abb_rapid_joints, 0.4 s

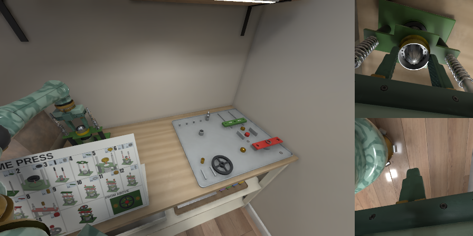R joints -7 13 -26 43 -2 -20 -3, 151 -289 466, 19 -5 -98, 66 -73 17, 0. L joints 62 74 -52 53 115 -109 -130, 406 677 983, -1 0 -100, 62 -78 0, 52. Torso joints 366. Base. Head 20 38. Camera 137 30 1415, 74 27 -61, 34 -94 0
T_ROB_R: MoveAbsJ [-7.4,13.4,-26.1,43.1,-1.6,-19.6,-2.6], vmax, fine, tool0;
T_ROB_R: g_MoveTo 0.0;
T_ROB_L: MoveAbsJ [62.3,74.0,-52.1,53.2,114.8,-108.8,-130.5], vmax, fine, tool0;
T_ROB_L: g_MoveTo 51.7;
Set_torso [365.8];
Set_base [0.0,0.0,0.0];
Set_head [20.0,37.9];

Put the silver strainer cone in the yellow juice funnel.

T_ROB_L: MoveAbsJ [61.7,73.8,-52.2,52.8,114.4,-108.0,-131.1], vmax, fine, tool0;
T_ROB_L: g_MoveTo 49.2;
